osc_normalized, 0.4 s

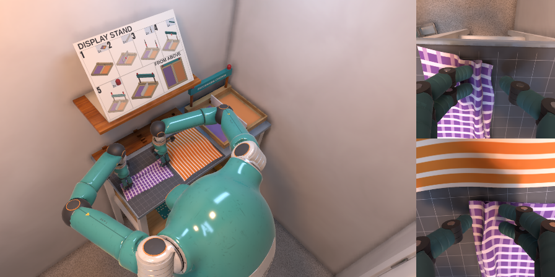R 447 -185 29, 1 -1 -100, -98 19 -1, 30, tips 0 -24 145, 12 23 146, -12 23 146. L 486 14 29, 1 -1 -100, 98 -19 1, 30, tips 0 24 145, 12 -23 147, -12 -23 147. Base. Camera -191 408 1270, 34 -53 -77, -78 -62 8

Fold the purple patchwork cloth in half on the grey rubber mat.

[0.023, -0.009, 0.161, 0.000, 0.000, 0.000, 0.52, 0.000, 0.007, 0.001, 0.000, 0.000, 0.000, 0.000, -0.009, 0.001, 0.023, -0.004, 0.168, 0.000, 0.000, 0.000, 0.51, 0.000, 0.000, 0.000, 0.000, 0.000, 0.000, 0.000, 0.000, 0.000, 0.000, 0.000, 0.000]
